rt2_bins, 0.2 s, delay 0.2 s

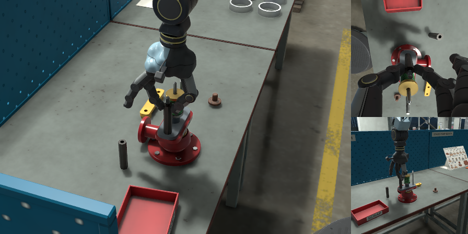R 683 304 188, 6 1 -100, 99 9 6, 15, tips 0 -20 176, 30 94 176, 0 18 178, -30 103 174. Camera 277 1169 881, 32 -72 -61, -91 -42 1

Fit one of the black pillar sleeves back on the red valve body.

0 128 128 129 128 128 128 228 128 122 130 128 128 128 128 138 131 128 125 130
